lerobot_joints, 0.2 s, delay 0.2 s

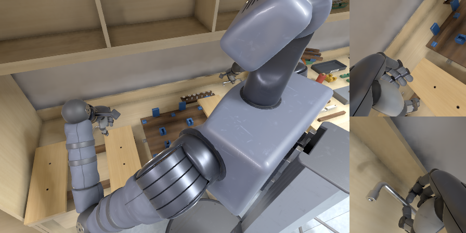R joints 68 67 -116 58 -136 25 -117, 485 -697 813, -15 -31 -94, 89 -46 1, 0, tips 18 35 107, 19 56 108, 6 45 63, -10 41 56, -22 41 51. L joints 26 29 -11 119 53 -97 -9, 485 185 1031, 0 0 -100, -71 71 0, 31, tips 15 -24 125, 21 -70 125, 4 -70 125, -12 -70 122, -27 -72 109. Torso joints 773. Base. Camera -57 337 1624, 50 -47 -72, -68 -73 1
{"right_j1.pos": 67.8, "right_j2.pos": 67.2, "right_j3.pos": -116.4, "right_j4.pos": 58.2, "right_j5.pos": -136.1, "right_j6.pos": 25.5, "right_j7.pos": -117.5, "right_grip.pos": 0, "right_thumb_x.pos": 17.9, "right_thumb_y.pos": 35.1, "right_thumb_z.pos": 106.5, "right_index_x.pos": 18.8, "right_index_y.pos": 55.6, "right_index_z.pos": 107.8, "right_middle_x.pos": 6.4, "right_middle_y.pos": 44.5, "right_middle_z.pos": 62.9, "right_ring_x.pos": -9.8, "right_ring_y.pos": 41.4, "right_ring_z.pos": 56.2, "right_little_x.pos": -21.7, "right_little_y.pos": 41.3, "right_little_z.pos": 51.2, "left_j1.pos": 26.2, "left_j2.pos": 29.0, "left_j3.pos": -10.9, "left_j4.pos": 119.5, "left_j5.pos": 52.8, "left_j6.pos": -97.4, "left_j7.pos": -9.4, "left_grip.pos": 32, "left_thumb_x.pos": 15.0, "left_thumb_y.pos": -23.9, "left_thumb_z.pos": 124.7, "left_index_x.pos": 21.2, "left_index_y.pos": -69.6, "left_index_z.pos": 125.0, "left_middle_x.pos": 4.3, "left_middle_y.pos": -69.8, "left_middle_z.pos": 125.0, "left_ring_x.pos": -12.2, "left_ring_y.pos": -69.9, "left_ring_z.pos": 121.6, "left_little_x.pos": -27.0, "left_little_y.pos": -71.8, "left_little_z.pos": 109.4, "t1.pos": 773.1, "forward.pos": 0.0, "left.pos": 0.0, "turn_left.pos": 0.0}

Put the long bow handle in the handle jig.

{"right_j1.pos": 77.1, "right_j2.pos": 70.1, "right_j3.pos": -110.8, "right_j4.pos": 79.9, "right_j5.pos": -137.3, "right_j6.pos": 60.1, "right_j7.pos": -103.9, "right_grip.pos": 0, "right_thumb_x.pos": 18.8, "right_thumb_y.pos": 45.0, "right_thumb_z.pos": 101.4, "right_index_x.pos": 20.7, "right_index_y.pos": 46.5, "right_index_z.pos": 102.6, "right_middle_x.pos": 6.4, "right_middle_y.pos": 44.5, "right_middle_z.pos": 62.8, "right_ring_x.pos": -10.6, "right_ring_y.pos": 43.2, "right_ring_z.pos": 55.4, "right_little_x.pos": -21.5, "right_little_y.pos": 41.6, "right_little_z.pos": 50.9, "left_j1.pos": 26.2, "left_j2.pos": 29.0, "left_j3.pos": -10.9, "left_j4.pos": 119.5, "left_j5.pos": 52.8, "left_j6.pos": -97.4, "left_j7.pos": -9.4, "left_grip.pos": 32, "left_thumb_x.pos": 15.1, "left_thumb_y.pos": -24.1, "left_thumb_z.pos": 124.7, "left_index_x.pos": 21.1, "left_index_y.pos": -69.6, "left_index_z.pos": 125.0, "left_middle_x.pos": 4.3, "left_middle_y.pos": -69.7, "left_middle_z.pos": 125.0, "left_ring_x.pos": -12.1, "left_ring_y.pos": -69.9, "left_ring_z.pos": 121.6, "left_little_x.pos": -27.0, "left_little_y.pos": -71.4, "left_little_z.pos": 109.4, "t1.pos": 773.1, "forward.pos": 0.0, "left.pos": 0.0, "turn_left.pos": 0.0}
